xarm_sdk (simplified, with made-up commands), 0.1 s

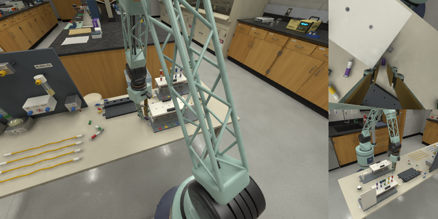R 632 2 33, 0 0 -100, -31 95 0, 30. Base. Camera 50 170 682, 61 -35 -71, -50 -87 0
arm.set_servo_cartesian([631.5, 1.9, 33.4, 179.9, -0.1, -161.7])
arm.set_gripper_position(146)
base.move(0.0, 0.0, 0.0)

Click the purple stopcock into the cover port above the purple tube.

arm.set_servo_cartesian([630.6, 2.4, 24.4, 180.0, -0.1, -162.0])
base.move(0.0, 0.1, 0.0)
